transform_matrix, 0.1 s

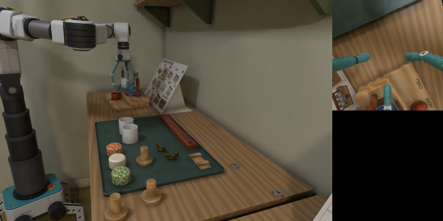R 488 -320 151, 0 1 -100, -30 95 1, 73, tips 0 -43 200, 37 21 199, -37 21 199. Base. Camera -89 -1382 426, 60 74 -32, 78 -63 1
matrix: -0.953 -0.304 0.002 0.488 -0.304 0.953 0.007 -0.320 -0.004 0.006 -1.000 0.151; gripper: 0.073; thumb: 0.000 -0.043 0.200; index: 0.037 0.021 0.199; middle: -0.037 0.021 0.199
base: 0.000 0.000 0.000

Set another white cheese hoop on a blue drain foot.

matrix: -0.954 -0.300 -0.001 0.452 -0.300 0.954 0.002 -0.382 0.001 0.002 -1.000 0.142; gripper: 0.074; thumb: 0.000 -0.044 0.200; index: 0.037 0.022 0.199
